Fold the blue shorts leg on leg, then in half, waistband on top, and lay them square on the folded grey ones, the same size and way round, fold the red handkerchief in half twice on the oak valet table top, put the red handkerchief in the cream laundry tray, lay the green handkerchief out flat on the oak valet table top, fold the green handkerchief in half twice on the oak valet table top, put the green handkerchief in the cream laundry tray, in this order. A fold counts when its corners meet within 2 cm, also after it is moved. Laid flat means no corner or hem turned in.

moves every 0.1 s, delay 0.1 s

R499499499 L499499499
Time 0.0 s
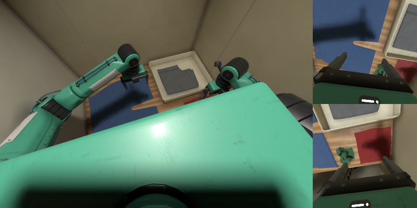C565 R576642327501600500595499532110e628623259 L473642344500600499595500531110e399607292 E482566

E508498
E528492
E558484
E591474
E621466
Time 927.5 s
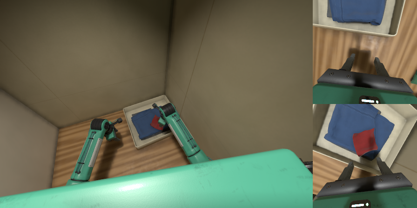C551 R515686357496597523549482585072e563652266 L431694332511598516540510409060e413650230 E491552

L470500480506492513500e495498471
L472500479506492513500
L474500478506492513500
L475501477505492513500
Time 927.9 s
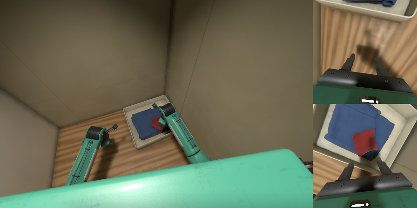C551 R515686357496597523549482585072e563652266 L420695326493597524546524415060e412650221 E491552

L476501476505491513500
L478500476506491513500
L480500474506492513500
L482500473505492513500
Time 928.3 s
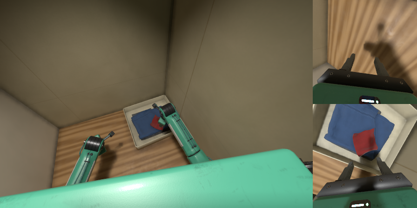C551 R515686357496597523549482585072e563652266 L409695316472592529550540423060e411648208 E491552

L484501472505492513500
L486500473506492513500
L487500473506492513500
L489500472505491513500
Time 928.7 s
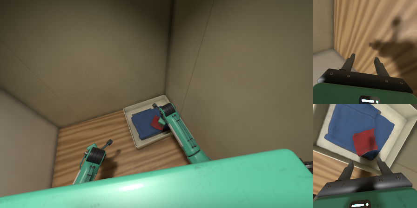C551 R515686357496597523549482585072e563652266 L401696304450581532550557434060e414645193 E491552

L492501472505491513500
L494501472506492513500
L495500472506492513500
L497500472506492513500
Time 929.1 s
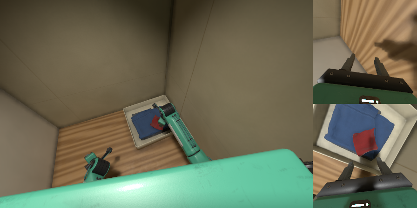C551 R515686358496597523549482585072e562652266 L398696292433567531545570445060e420643184 E491552

L500500473505492513500
L503500473505493512500
L506500474505496511500
L509501473505501511500
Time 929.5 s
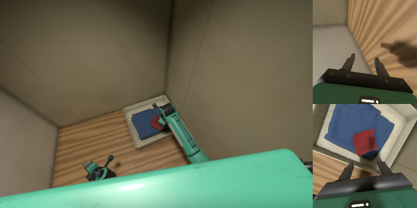C551 R515686358496597523549482585072e562652267 L397696283420554528538580455060e426641180 E491552

L513502468504507509500
L513502468503510507500
L508501480501507504500
L503500493
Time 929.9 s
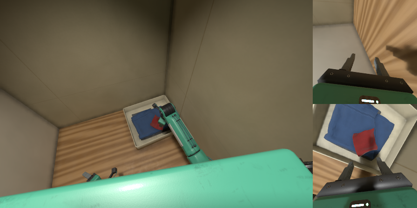C551 R515686358496597523549482585072e562652267 L402697270417541537524587458060e425635170 E491552

L501500500
L501500500500500500500
hold
hold
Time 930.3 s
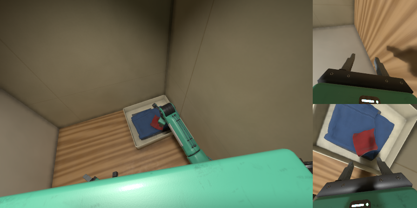C551 R515686358496597523549482585072e562652267 L403698269417540539522588457060e425634168 E491552

L500499499
hold
L499499500
hold
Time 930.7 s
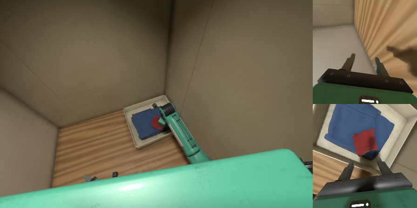C551 R515686358496597523549482585072e562652267 L403698269417540539522588457060e425634169 E491552

hold
hold
L508501483501505503500
L516504466502510505500
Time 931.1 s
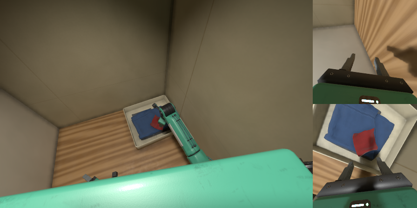C551 R515686358496597523549482585072e562652266 L403698267417538541520588457060e424633167 E491552

L520505457502511506500
L519504458502511506500
L518504458502510506500
L518505459502510506500
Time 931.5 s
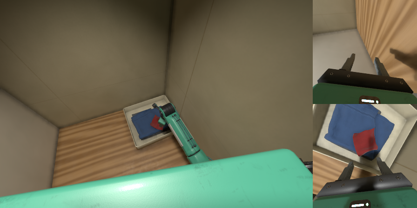C551 R515686358496597523549482585072e562652267 L411700250422530555505590457060e420624158 E491552

L519505460502510506500
L519505459501510505500
L519505458501510505500
L519506459502510506500
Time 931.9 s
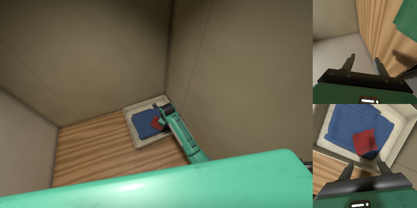C551 R515686358496597523549482585072e562652267 L418702235428524565494591459060e418619154 E491552

L519507459502511506500
L519507461502511506500
L520508462502512507500
L520509465503513507500
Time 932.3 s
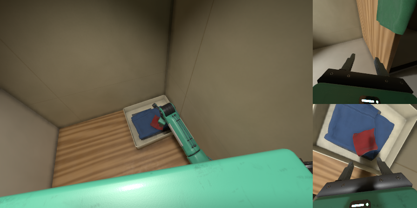C551 R515686358496597523549482585072e562652267 L427705216439515578477591465060e419617152 E491552

L517510471503514508500
L514510479502514507500
L510511490502512502500
L509512497502510497500
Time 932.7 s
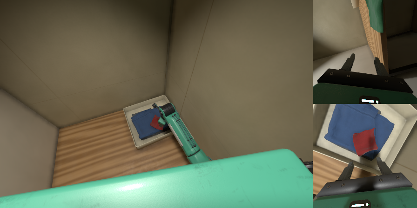C551 R515686358496597523549482585072e562652267 L433710207455507589464590474060e420621156 E491552

L510513503502509492500
L514514506502508488500
L517515508502508486500
L520516510502508486500
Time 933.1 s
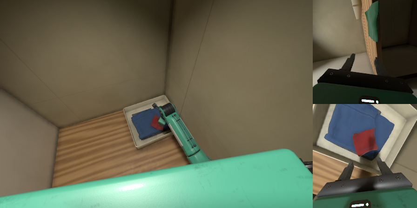C551 R515686358496597523549482585072e562652267 L439716209467510594475595482060e420626160 E491552

L522517513502508486500
L524517515501507486500
L522515515501507487500
L520513514501506489500
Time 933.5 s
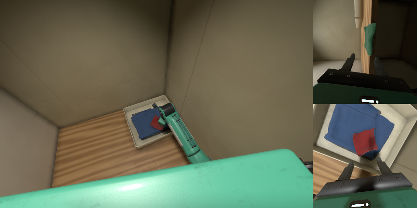C551 R515686358496597523549482585072e562652267 L448723215480513597493599486060e421631166 E491552

L515511512501505492500
L511508509501504494500
L506504505
hold
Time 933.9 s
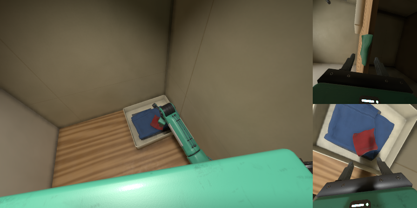C551 R515686358496597523549482585072e562652267 L452726219486513598501599487060e422634170 E491552

hold
hold
L499500502500500500495
L499501506500500499490
L499501510
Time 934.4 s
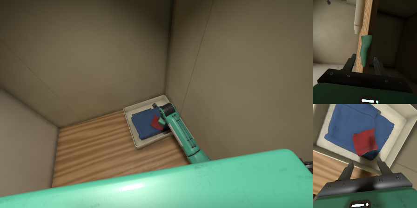C551 R515686358496597523549482585072e562652267 L452726220486513598501599487050e423635170 E491552

L498501512500500500496
L498501513
L498501513500500500496
L499501512
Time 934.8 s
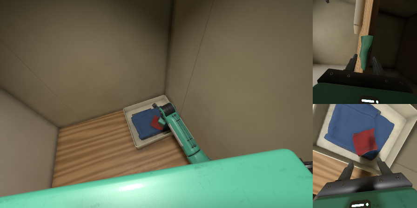C551 R515686358496597523549482585072e562652267 L452727225486513598502599487042e421635172 E491552

L499502510500500500496
L499501508
L499500506
L500500503
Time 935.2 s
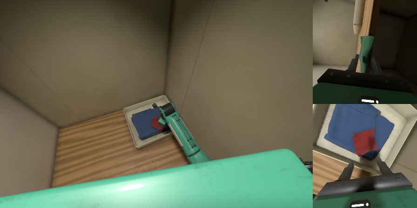C551 R515686358496597523549482585072e562652267 L451728229486513598502599487038e420636173 E491552

hold
hold
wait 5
L501499500500500500494
hold
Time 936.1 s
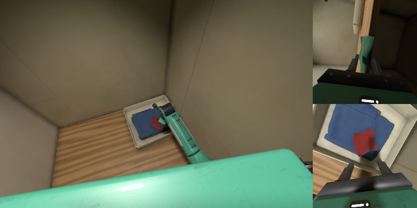C551 R515686358496597523549482585072e562652267 L451728230486513598502599487038e420636174 E491552

L501500500
L500500501
hold
L500500501
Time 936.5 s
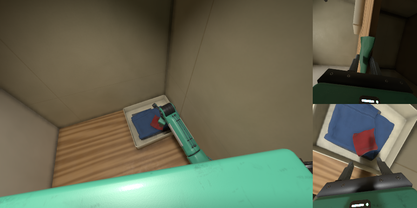C551 R515686358496597523549482585072e562652267 L451728231486513598502599487032e420637174 E491552

L500500501
hold
L500499501
hold
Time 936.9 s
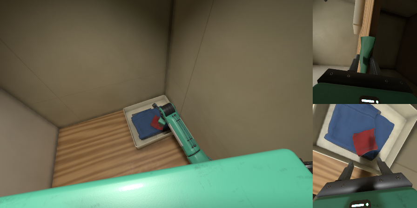C551 R515686358496597523549482585072e562652267 L451728231486513598502599487032e420637174 E491552

L500500501
L500500501
hold
L500499501
